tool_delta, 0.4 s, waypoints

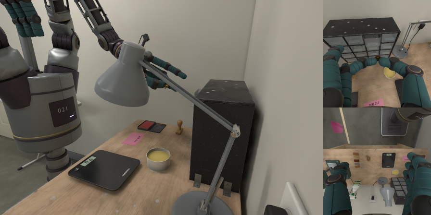R -459 -79 457, 0 100 0, 38 0 93, 202, tips 0 -119 232, 37 116 235, 0 116 235, -37 116 235. L 15 122 655, 74 52 -43, -50 -1 -87, 5, tips 0 20 208, 37 -125 232, 0 -13 211, -37 -125 232. Camera 424, 0 31 95, 100 0 0

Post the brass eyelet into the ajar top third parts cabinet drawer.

R500500500500500500500t500500500i500500500m500500500r500500500 L549480549525519489495t500494497i500500500m500509495r500500500
